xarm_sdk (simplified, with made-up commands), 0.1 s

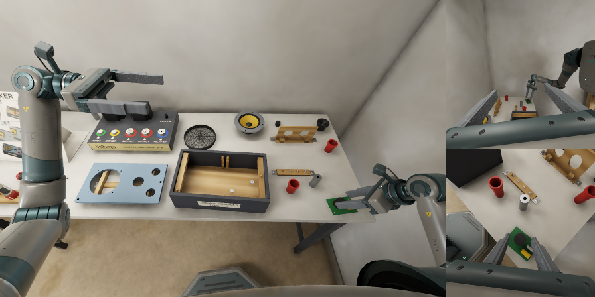R 369 -484 53, 31 20 -93, 53 -85 0, 58. L 540 117 442, -14 -99 -7, -98 13 13, 128. Base. Camera 129 -9 725, 62 -7 -79, -11 -99 0
right.set_servo_cartesian([369.1, -483.7, 53.2, -179.8, -21.8, 31.9])
right.set_gripper_position(387)
left.set_servo_cartesian([539.6, 117.0, 441.5, 118.5, -81.4, -36.0])
left.set_gripper_position(850)
base.move(0.0, 0.0, 0.0)

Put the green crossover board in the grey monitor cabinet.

right.set_servo_cartesian([375.7, -477.7, 35.2, -179.9, -21.9, 32.0])
left.set_servo_cartesian([539.5, 116.8, 441.7, 118.5, -81.5, -36.0])
